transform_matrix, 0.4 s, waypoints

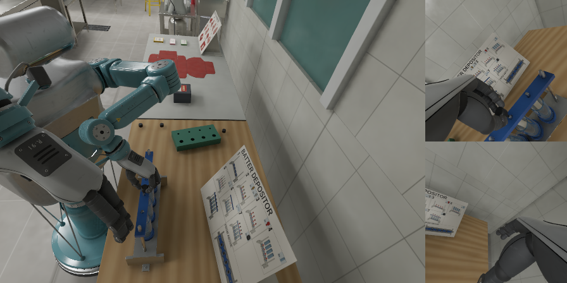R 553 -250 543, 0 0 -100, 100 0 0, 96, tips 15 -12 123, 21 106 124, 4 106 125. L 452 -33 254, 0 0 -100, -94 -35 0, 14, tips 15 -32 124, 24 -60 125, 6 -61 126. Base. Camera 750 -346 856, -23 69 -69, 91 41 11
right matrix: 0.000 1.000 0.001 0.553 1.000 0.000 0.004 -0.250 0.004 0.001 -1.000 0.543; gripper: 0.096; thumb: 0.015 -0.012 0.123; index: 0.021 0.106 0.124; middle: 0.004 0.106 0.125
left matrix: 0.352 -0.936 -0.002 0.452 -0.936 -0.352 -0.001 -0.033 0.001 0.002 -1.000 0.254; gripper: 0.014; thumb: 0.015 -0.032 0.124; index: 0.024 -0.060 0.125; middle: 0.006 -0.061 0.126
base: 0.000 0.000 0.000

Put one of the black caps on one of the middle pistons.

left matrix: 0.351 -0.936 0.000 0.450 -0.936 -0.351 -0.005 -0.038 0.005 0.002 -1.000 0.255; gripper: 0.000; thumb: 0.017 -0.044 0.121; index: 0.023 -0.054 0.124; middle: 0.006 -0.055 0.123
